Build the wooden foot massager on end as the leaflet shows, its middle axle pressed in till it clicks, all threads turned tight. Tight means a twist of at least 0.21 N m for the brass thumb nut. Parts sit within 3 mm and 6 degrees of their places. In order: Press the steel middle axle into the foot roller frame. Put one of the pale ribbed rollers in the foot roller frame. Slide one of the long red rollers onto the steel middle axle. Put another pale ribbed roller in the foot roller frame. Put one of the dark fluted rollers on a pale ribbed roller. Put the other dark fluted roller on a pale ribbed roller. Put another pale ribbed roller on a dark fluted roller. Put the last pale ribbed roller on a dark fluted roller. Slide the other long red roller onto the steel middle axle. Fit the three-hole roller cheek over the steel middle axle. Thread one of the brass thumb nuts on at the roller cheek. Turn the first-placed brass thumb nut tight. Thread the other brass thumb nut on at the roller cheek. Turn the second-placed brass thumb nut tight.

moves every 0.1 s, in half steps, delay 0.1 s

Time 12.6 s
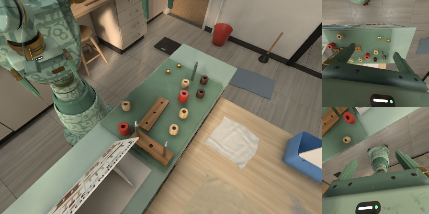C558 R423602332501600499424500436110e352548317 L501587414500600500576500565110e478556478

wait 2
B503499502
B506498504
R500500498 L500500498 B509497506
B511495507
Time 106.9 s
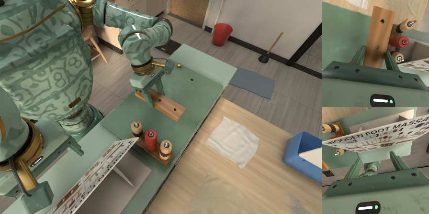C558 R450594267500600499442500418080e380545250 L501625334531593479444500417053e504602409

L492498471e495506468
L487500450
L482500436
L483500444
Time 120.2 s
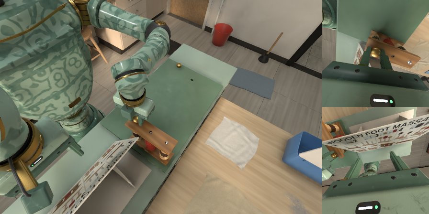C558 R450594267500600499442500418080e380545250 L484629315500600500590500456026e499592383

L500506502500612500500e497516497
L500506502500612500500e500504502
L501506502498612500500e501500502
L501506502499614498500e500506500
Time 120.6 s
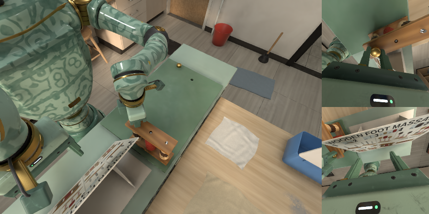C558 R450594267501600499442500418080e380545250 L484629315500600500531500405026e498596382

L501506502500614498500e500506500
L500506500500612498500e498506500
L500506500500612500500e498506500
L501506502500612500500e500504502
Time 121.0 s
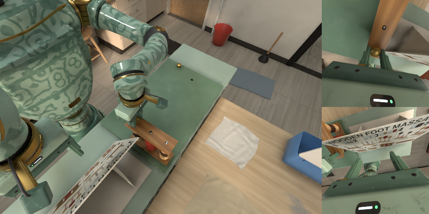C558 R450594267500600499442500418080e380545250 L484629315500600500452500412026e498596382

L501506502500612500500e501502502
L501506502498614500500e501504502
L501506502498614500500e500504500
L501506502500612498500e498506500
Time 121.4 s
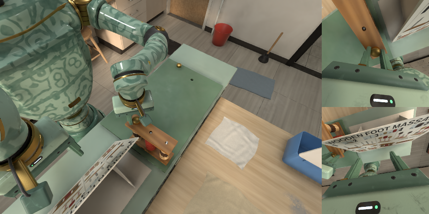C558 R450594267500600499442500418080e380546250 L483629315500600500401500483026e498596382

L502506500500604498500e498506500
L502502499498568500500
hold
L502500500500506500500
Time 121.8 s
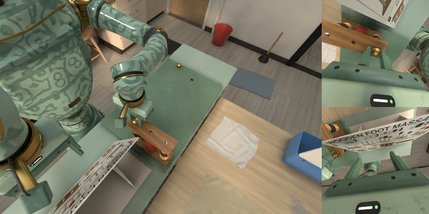C558 R450594267501600499442500418080e380545250 L483630315500600500412500547026e498597382

hold
hold
L502500500500498500514
hold
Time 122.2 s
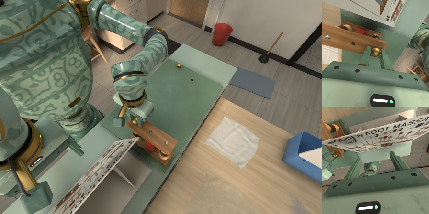C558 R450594267500600499442500418080e380545250 L483630315500600500414500552026e498597382

hold
L498500500
L498500500500494500500
L498500500500456500500
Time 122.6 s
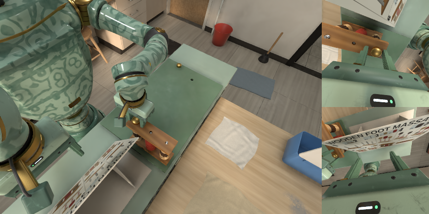C558 R450594267500600499442500418080e380545250 L484630315500600500414500551040e498597382

L500498502500416500500
L500498502500396500500
L500498502500392500500
L498498500500390500500
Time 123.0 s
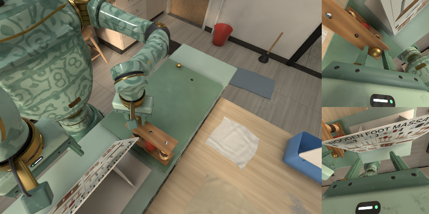C558 R450594267500600499442500418080e380545250 L484630315500600500401500514040e499592383

L498498500500390500500
L500498502500392500500
L500498502500392502500
L500498502500392502500
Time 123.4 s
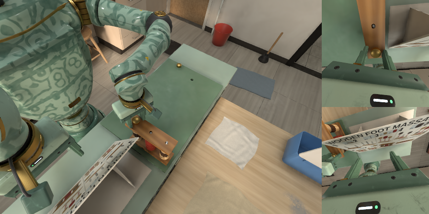C558 R450594267500600499442500418080e380545250 L484630315501600500421500439040e500583384

L500498502502392500500
L500498502502392500500e496466499
L498498500500390500500
L498498500500390500500
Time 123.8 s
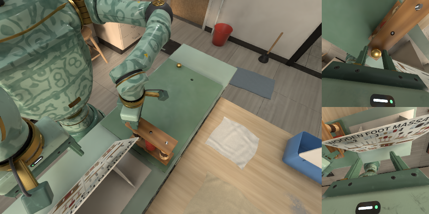C558 R450594267500600499442500418080e380545250 L484630315500600500497500400040e500575385

L498498501500392500500
L500498502500392500500
L500498502500392500500
L500498500502390500500
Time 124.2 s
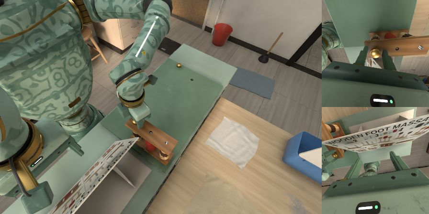C558 R450594267500600499442500418080e380545250 L484630315501600500569499427040e499567385

L500498500502390500500
L498498500500392500500
L498498501500392500500
L500498502500392500500
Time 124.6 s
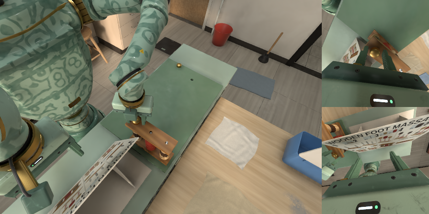C558 R450594267500600499442500418080e380545250 L484629315500600500600500498040e496559384

L500498502500392500500
L500498500500390500500
L500498500500390500500e483472494
L500498502500392500500e492488498
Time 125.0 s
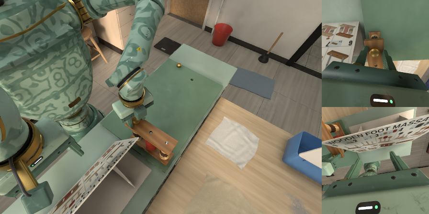C558 R450594267500600499442500418080e380545250 L484629315500600500572500570040e492551383

L500498502500400500500e500498502
L500498502500436500500e504506501
L498498500500474500500
Le506510501
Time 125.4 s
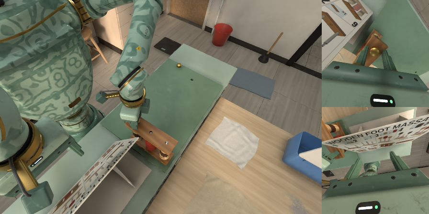C558 R450594267500600499442500418080e380545250 L484629315500600500514500599040e491550383

hold
hold
L500500502500502500460
hold
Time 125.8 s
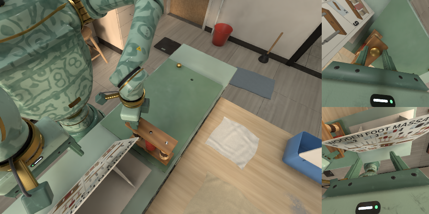C558 R450594267500600499442500418080e380545250 L484629315500600500511500599040e492551383

hold
hold
L500500502500508500500
L500500502500546500500
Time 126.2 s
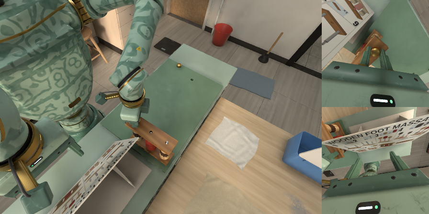C558 R450594267500600500442500418080e380545250 L484629315500600500512500599026e492551383

L500500502500588500500
L500498502500610500500
L500498502500616500500
L500498500500616500500
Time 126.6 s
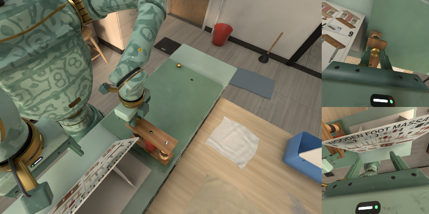C558 R450594267500600500442500418080e380545250 L484629315500600500560500580026e495557384

L500498500500616502500
L500498500498614501500
L498498500498616501500
L498498500500616502500
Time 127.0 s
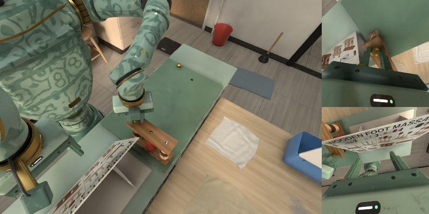C558 R450594267501600499442500418080e380545250 L484629315501600500600499509026e498566385

L500498500500614502500
L500498500500614500500
L500498500498616500500
L499498498498616500500
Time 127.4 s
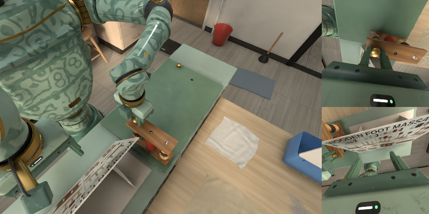C558 R450594267501600499442500418080e380545250 L484629315500600500580500440026e500575385

L500498498498616500500
L500498498498616500500
L500498500498616500500
L500498500498616500500
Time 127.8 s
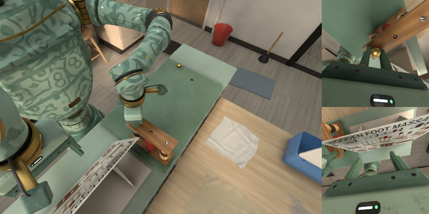C558 R450594267501600499442500418080e380545250 L484629315500600500499500400026e500583384

L500498500498616500500
L500498498498614500500
L500498498498614500500e492544492
L500498500498616500500
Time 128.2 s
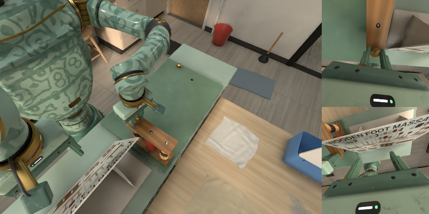C558 R450594267500600499442500418080e380545250 L484629315500600501425500434026e500590383

L500498500498616500500e495528497
L500498500498616500500e499510498
L500498500498616500500e500500500
L500498498498616500500
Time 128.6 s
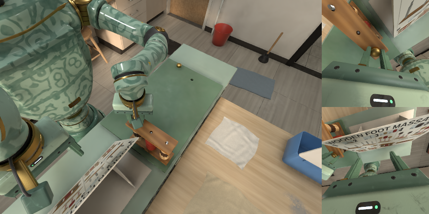C558 R450594267500600499442500418080e380546250 L484630315500600501400500501026e498596382

L500498498498608500500
L500498500498568500500
L500498500498526500500
hold
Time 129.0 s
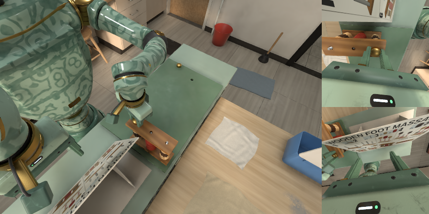C558 R450594267500600499442500418080e380545250 L484630315500600500432500573026e497600381

hold
L500496500500500500514
hold
hold
